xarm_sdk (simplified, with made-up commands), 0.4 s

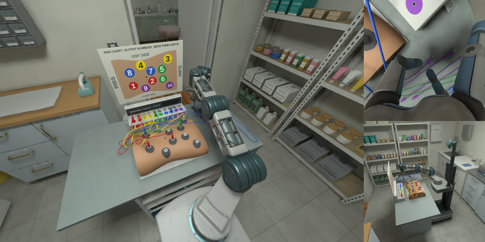R 626 -243 971, -1 -1 -100, 5 -100 1, 20, tips 0 -20 158, 124 0 138, 0 19 157, -127 0 135. Base. Camera 19 136 1567, 65 -27 -71, -38 -93 0
arm.set_servo_cartesian([625.5, -242.8, 971.1, 179.5, 0.9, 3.0])
arm.set_gripper_position(105)
arm.move_thumb(0.0, -19.5, 157.5)
arm.move_index(124.0, 0.0, 138.2)
arm.move_middle(0.0, 19.4, 157.3)
arm.move_ring(-126.8, 0.0, 135.0)
base.move(0.0, 0.0, 0.0)

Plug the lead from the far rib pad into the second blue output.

arm.set_servo_cartesian([641.4, -226.4, 1003.4, 180.3, -0.1, 2.8])
arm.set_gripper_position(104)
arm.move_thumb(0.0, -19.3, 157.4)
arm.move_index(124.5, 0.0, 137.8)
arm.move_middle(0.0, 19.8, 157.9)
arm.move_ring(-149.4, 0.0, 100.3)
base.move(-0.3, 0.0, -0.4)
